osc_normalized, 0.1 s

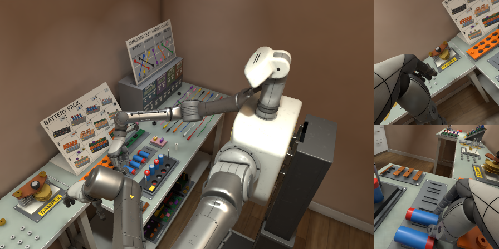R 619 45 20, -41 4 -91, 8 100 1, 9, tips 16 33 134, 17 70 136, 7 47 79, -11 43 71. L 464 401 247, 0 0 -100, -100 0 0, 104, tips 9 10 133, 25 -112 135, 7 -113 135, -11 -113 131. Base. Camera -19 739 1013, 33 -71 -62, -89 -46 5

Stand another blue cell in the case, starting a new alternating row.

[0.000, -0.001, 0.023, 0.000, 0.000, 0.000, 1.00, 0.001, 0.024, -0.016, 0.003, -0.024, -0.017, 0.000, 0.000, 0.000, 0.000, 0.000, 0.000, 0.000, 0.000, 0.000, 0.000, 0.000, 0.000, -1.00, 0.000, 0.000, 0.000, 0.000, 0.000, 0.000, 0.000, 0.000, 0.000, 0.000, 0.000, 0.000, 0.000, 0.000, 0.000]
